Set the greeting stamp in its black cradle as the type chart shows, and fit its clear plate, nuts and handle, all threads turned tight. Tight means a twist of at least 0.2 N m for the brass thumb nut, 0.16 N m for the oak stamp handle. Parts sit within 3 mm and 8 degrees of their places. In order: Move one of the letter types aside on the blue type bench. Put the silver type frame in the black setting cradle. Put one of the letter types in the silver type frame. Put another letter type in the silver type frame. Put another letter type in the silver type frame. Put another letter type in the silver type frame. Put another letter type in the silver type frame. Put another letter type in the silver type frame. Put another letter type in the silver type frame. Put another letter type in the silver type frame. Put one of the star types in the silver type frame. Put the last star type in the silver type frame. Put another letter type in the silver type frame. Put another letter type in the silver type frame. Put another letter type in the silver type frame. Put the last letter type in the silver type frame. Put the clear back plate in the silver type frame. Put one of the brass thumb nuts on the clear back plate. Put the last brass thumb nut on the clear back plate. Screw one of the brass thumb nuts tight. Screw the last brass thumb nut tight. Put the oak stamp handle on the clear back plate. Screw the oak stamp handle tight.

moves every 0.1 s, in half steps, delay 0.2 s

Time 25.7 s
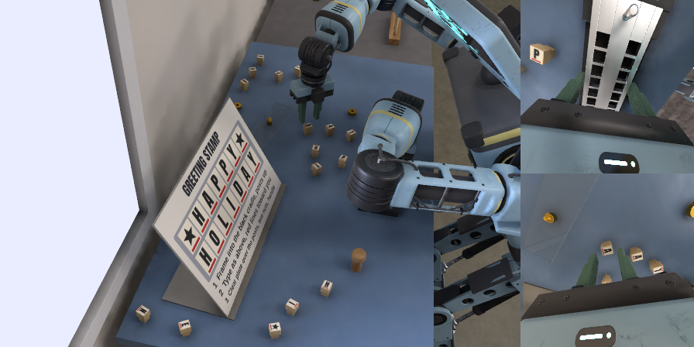C543 R541742564499600499591501540035e592669619 L588750519496600501598504479076e563689446

L497500498500500500500
hold
hold
hold
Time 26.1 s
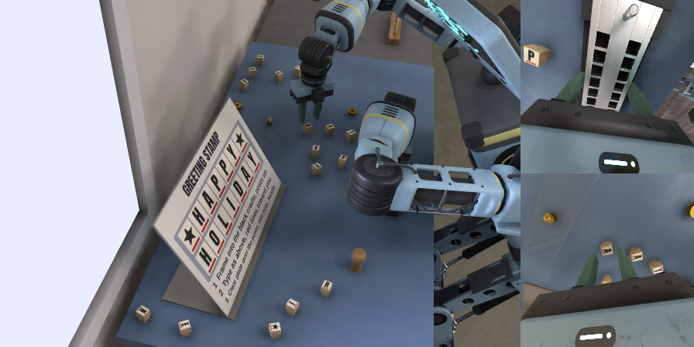C543 R541742564499600499591501540035e592669619 L587751519499600501598501479076e563689446

R500518500
R499536497500498500500
R499540497 L500500500
R500534500500498500475 L500502500500500500510
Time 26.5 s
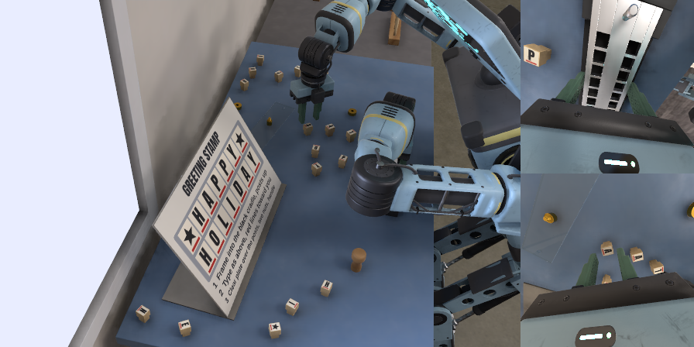C543 R541744564500600500591501540035e591670619 L587751519500600501598500479076e563689446

R500520500
hold
hold
R500498500 L501498498
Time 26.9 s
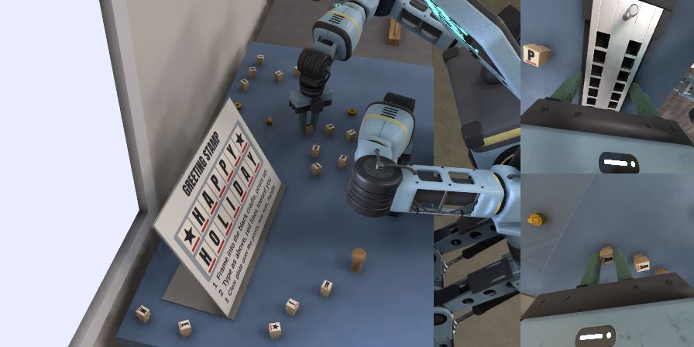C543 R541750564500600500591500542021e590673618 L587751519500600501598500479086e563689445

R500482500 L501484498
R502462497500496500500 L498464499500500500460e504470498
R513436487500480500500 L493440488500502500460e505458484
R524422473500460500500e513462494 L482426472500502500460
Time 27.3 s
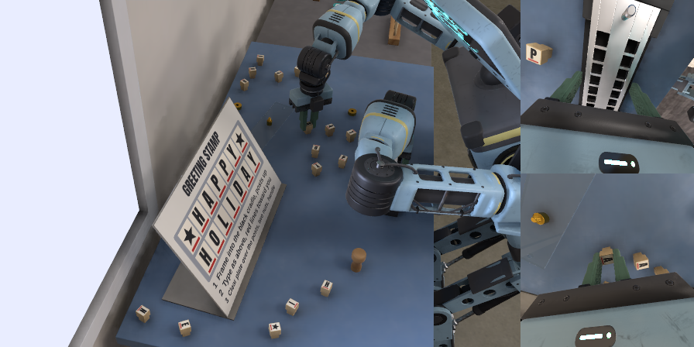C543 R541746564500600500590500543021e591671618 L587747518500600500598500479082e563686445

R542446453500432500500e504472486 L465442440500506500468
R551476435500410500500 L447466412500508500500
R557496430500400500500 L440488397500510500500
R557500430500398500500 L438498396500510500500
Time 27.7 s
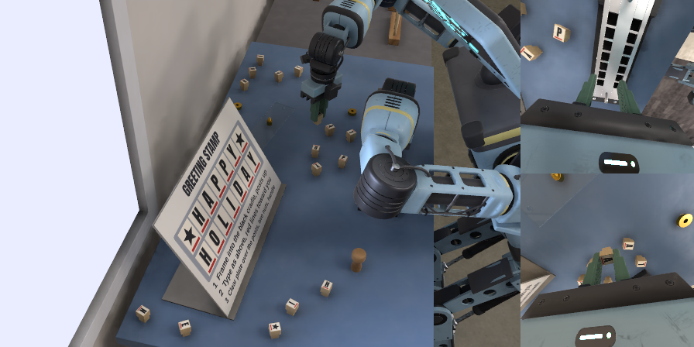C543 R548735556499600499567501574021e593665617 L582736509499600501597501476035e565681436

R560500429500398500500 L437500398500510500500
R559500431500400500500e480500461 L437500398500510500500e549512405
R559500431500398500500e480498457 L437502395497510501500
R559500431498398499500e478506453 L438502396499510502500
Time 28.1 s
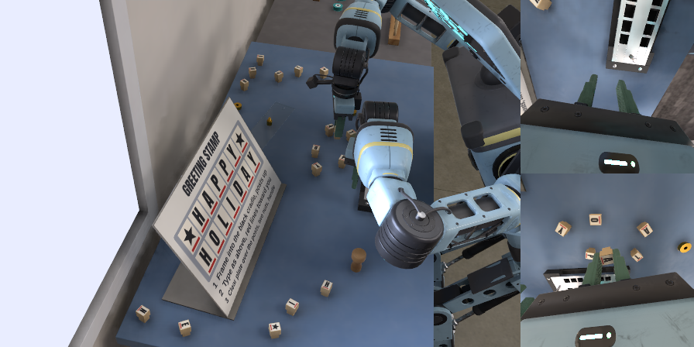C543 R561735540499600500495500600021e589666611 L567735486500600501595501468035e572685411

R559500431498398499500e477510450 L437500398500510500500
R559500431500400500500e477510443 L436500397500510500500
R554500437500408500500e481510445 L436500397499510502500
R543504447498422499500e485510450 L437500395499510502500
